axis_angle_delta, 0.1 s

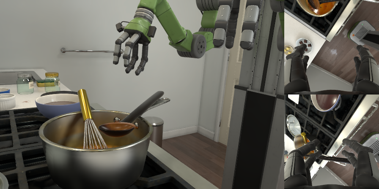R 563 -51 199, 39 15 -91, -77 -48 -41, 60, tips 18 -39 147, 18 37 147, -18 37 147, -18 -36 147. L 550 320 284, 4 -1 -100, -83 -55 -3, 126, tips 18 74 147, 18 -74 147, -18 -74 147, -18 74 147. Camera 896 589 278, -51 -83 -23, -86 51 5

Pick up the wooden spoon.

right position: -0.2 2.2 -0.4; rotation: 0.41 0.08 -0.91 13.2; gripper: 3.9; thumb: 0.0 0.3 0.0; index: 0.0 -0.4 0.0; middle: 0.0 -0.4 0.0; ring: 0.0 0.4 0.0
left position: 0.0 0.0 0.0; rotation: 0.43 -0.90 -0.07 0.1
